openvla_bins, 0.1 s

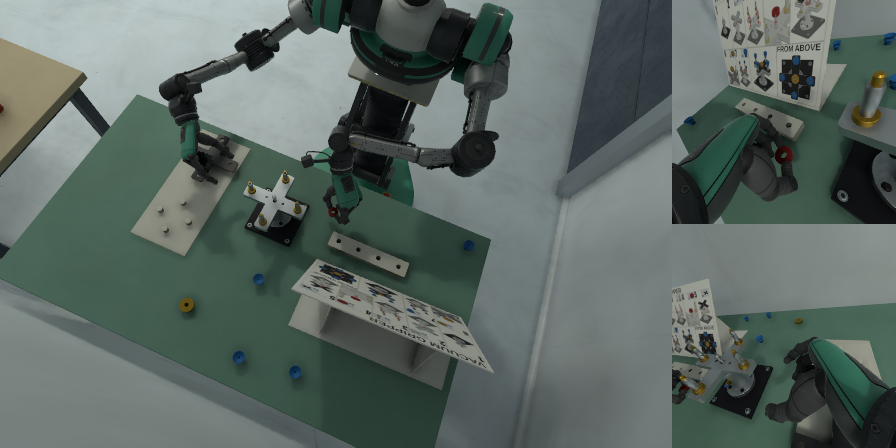R -302 -148 984, 66 53 53, -38 85 -37, 46, tips 15 5 124, 15 89 125, 6 44 74, -10 40 66, -21 39 59. L -8 -29 1050, -31 49 81, -53 -80 28, 13, tips 17 -26 106, 17 -65 108, 7 -44 67, -10 -42 59, -22 -40 54. Base. Camera 1004, 8 -37 -92

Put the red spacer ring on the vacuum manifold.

128 128 128 128 128 128 123 128 128 128 128 128 128 128 128 128 128 128 128 128 128 128 122 124 112 128 129 132 27 128 128 128 128 128 128 128 128 128 128 128 128 128 128 128 128 128 128
